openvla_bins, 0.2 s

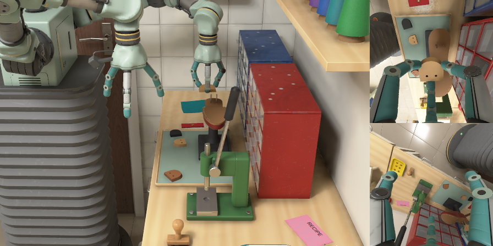R -137 -64 1199, 1 89 46, 3 -46 89, 142, tips 0 -82 147, 71 41 147, -71 41 147. L 77 -129 1592, 1 89 45, 88 -22 41, 47, tips 0 31 146, 27 -16 146, -28 -16 146. Base. Camera 868, -1 -89 -46

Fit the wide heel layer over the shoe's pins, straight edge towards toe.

128 128 128 128 128 128 255 128 128 128 128 128 128 128 128 128 133 127 131 128 128 129 58 128 128 128 128 128 128 128 128 128 128 128 128
